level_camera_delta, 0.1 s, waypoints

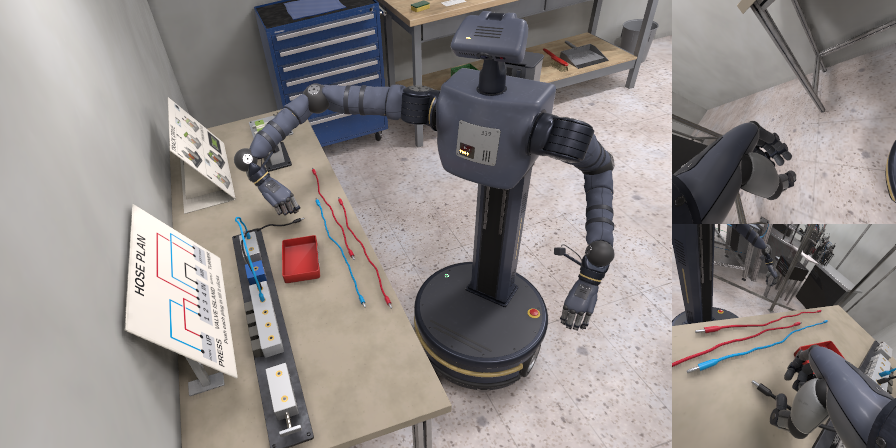R -293 1024 1259, 9 99 10, 74 0 -67, 11, tips 18 28 106, 17 66 107, 6 43 74, -10 41 66, -22 39 60. L 532 1277 923, 0 100 0, 62 0 78, 15, tips 15 -32 124, 21 -62 125, 4 -62 126, -12 -63 122, -28 -65 109. Base. Camera 1936, -9 66 75, 99 13 0

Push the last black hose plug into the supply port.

R501523503506497495500t500500500i500500500m500500500r500500499l500501499 L501500500500500500501t500501501i500500500m500500500r500500500l500500500 B500500500
